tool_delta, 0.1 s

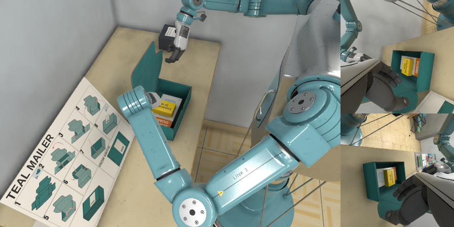R -1 667 818, -51 85 13, 4 17 -98, 36, tips 15 21 125, 21 72 125, 4 73 126. L -95 668 529, -45 85 26, -66 -12 -74, 36, tips 15 -21 125, 21 -72 126, 4 -73 125. Base. Camera 1630, 0 79 62, 100 0 0

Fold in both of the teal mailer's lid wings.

R492483508484519489500t500500500i500500500m500500500 L487522511514519512501t500499500i500500500m500500500 B500500500
